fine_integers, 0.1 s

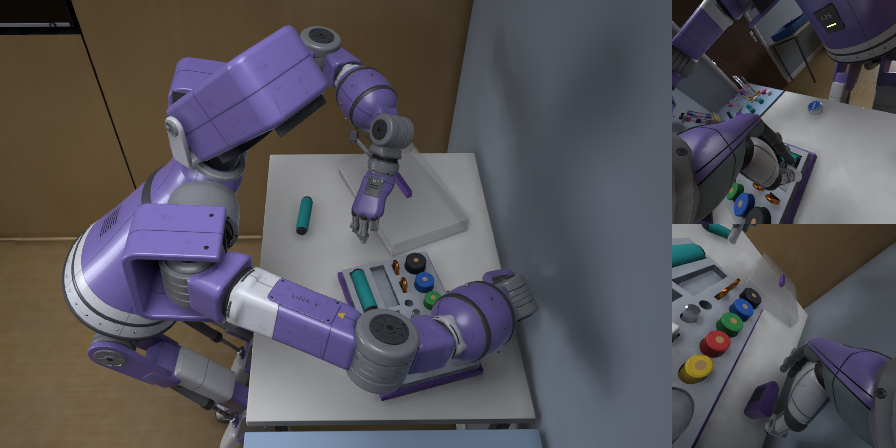R 627 -72 74, 25 1 -97, -3 100 0, 68, tips 15 5 124, 24 88 126, 6 88 125, -10 40 66. L 358 104 129, -1 1 -100, 38 92 0, 7, tips 15 -35 125, 24 -55 125, 6 -59 126, -10 -42 56. Base. Camera 290 -776 1141, 1 66 -75, 100 -1 0
62730,-7242,7399,-372,28860,55,6817,1474,484,12416,2387,8804,12585,590,8797,12541,-1024,3985,6574,35833,10386,12878,-6075,-30725,-65,654,1544,-3546,12472,2378,-5499,12481,560,-5900,12573,-977,-4243,5638,0,0,0

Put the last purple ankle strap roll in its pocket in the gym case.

62707,-7331,7217,-376,28791,39,6805,1484,478,12412,2385,8824,12584,587,8817,12543,-1026,3984,6584,38982,5728,13278,-8098,-30363,35,0,1553,-4828,12075,2267,-5092,12415,610,-5158,12304,-972,-4168,5679,-6,23,0
